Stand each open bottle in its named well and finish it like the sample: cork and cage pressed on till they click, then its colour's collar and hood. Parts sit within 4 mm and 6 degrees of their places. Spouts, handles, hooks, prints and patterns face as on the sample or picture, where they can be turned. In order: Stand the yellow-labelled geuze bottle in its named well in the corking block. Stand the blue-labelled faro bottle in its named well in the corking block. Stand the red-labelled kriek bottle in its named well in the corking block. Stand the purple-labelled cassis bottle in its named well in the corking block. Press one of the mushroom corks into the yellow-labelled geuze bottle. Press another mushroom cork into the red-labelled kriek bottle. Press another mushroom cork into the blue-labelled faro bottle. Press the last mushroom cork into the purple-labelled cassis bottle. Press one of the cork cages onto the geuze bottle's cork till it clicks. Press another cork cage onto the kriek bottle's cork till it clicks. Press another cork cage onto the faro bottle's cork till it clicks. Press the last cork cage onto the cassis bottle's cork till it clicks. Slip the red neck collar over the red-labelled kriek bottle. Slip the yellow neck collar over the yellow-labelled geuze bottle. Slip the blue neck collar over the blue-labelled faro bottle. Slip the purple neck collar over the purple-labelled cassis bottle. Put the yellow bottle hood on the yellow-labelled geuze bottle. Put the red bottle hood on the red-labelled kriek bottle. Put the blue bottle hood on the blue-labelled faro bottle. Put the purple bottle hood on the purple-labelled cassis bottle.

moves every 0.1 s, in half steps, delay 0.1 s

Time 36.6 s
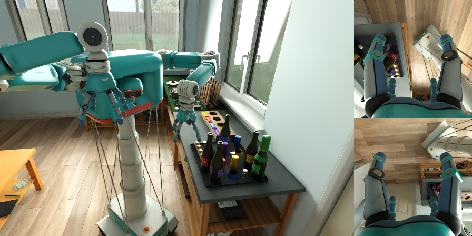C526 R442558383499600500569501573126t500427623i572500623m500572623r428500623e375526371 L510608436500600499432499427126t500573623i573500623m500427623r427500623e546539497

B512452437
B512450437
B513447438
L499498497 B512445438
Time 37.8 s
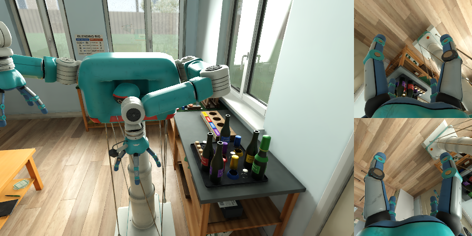C526 R378558387499600501599501510126t500427623i572500623m500572623r428500623e319526423 L464608383499600500401499489126t500573623i573500623m500427623r427500623e531539406

B506423463
B506420468
B506418473
R500498500 B507416478
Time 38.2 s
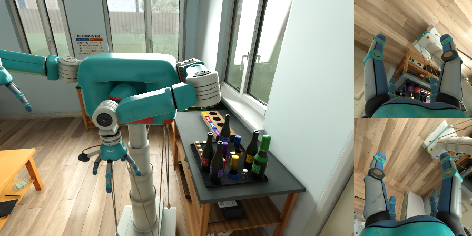C526 R364558395500600501600500493126t500427623i572500623m500572623r428500623e313526440 L449608377499600500400499506126t500573623i573500623m500427623r427500623e519539389

B509415483
B510414489
B510413494
L502498501 B509412499
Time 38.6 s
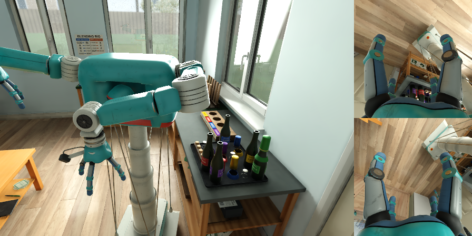C526 R357558400500600501599500483126t500427623i572500623m500572623r428500623e310526451 L439608374499600500401499516126t500573623i573500623m500427623r427500623e510539379

B508411505
R501496505 B507410512
hold
hold
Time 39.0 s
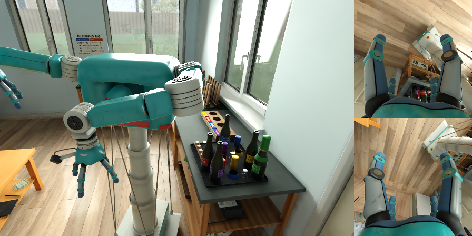C526 R356558400500600501598500482126t500427623i572500623m500572623r428500623e309526450 L438608373499600500401499517126t500573623i573500623m500427623r427500623e509539376

hold
hold
hold
L495496504
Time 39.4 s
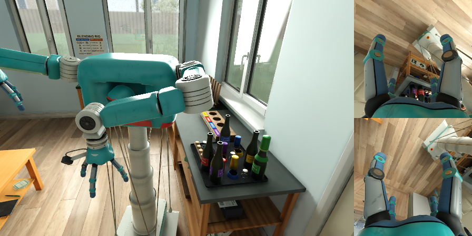C526 R356558401499600501598501483126t500427623i572500623m500572623r428500623e310526451 L438608374499600500401499517126t500573623i573500623m500427623r427500623e509539378

hold
hold
hold
R503496506 L503496506
